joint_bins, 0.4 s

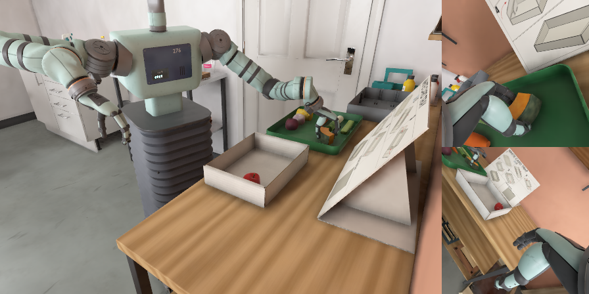R joints 57 104 -51 128 105 -52 30, 424 -301 1039, 0 0 -100, 87 50 0, 65, tips 13 0 105, 18 77 106, 4 78 105. L joints 34 42 -15 95 56 -128 120, 535 390 885, 0 0 -100, -51 -86 0, 38, tips 13 -13 104, 18 -63 105, 3 -64 105. Torso joints 258. Base. Camera 1101 -407 1315, -76 47 -45, 54 84 -4

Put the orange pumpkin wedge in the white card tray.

128 128 128 128 128 128 128 208 128 128 128 128 128 128 128 128 128 134 125 141 136 143 100 134 71 128 128 128 128 129 128 128 130 128 128 128 128 128
